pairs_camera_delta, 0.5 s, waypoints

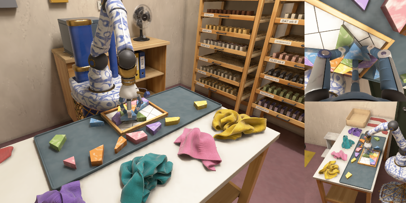R -100 53 898, 1 88 47, -85 25 -46, 35, tips 0 -25 146, 21 13 146, -23 13 146. Base. Camera 531, -1 -88 -48

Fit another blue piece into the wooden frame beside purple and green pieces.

position x=+0 y=+3 z=+1 grip=-1 thumb thumb_x=+0 thumb_y=-1 thumb_z=+0 index index_x=+0 index_y=+0 index_z=+0 middle middle_x=+0 middle_y=+0 middle_z=+0 | base forward=+0 left=+0 turn_left=+0.0
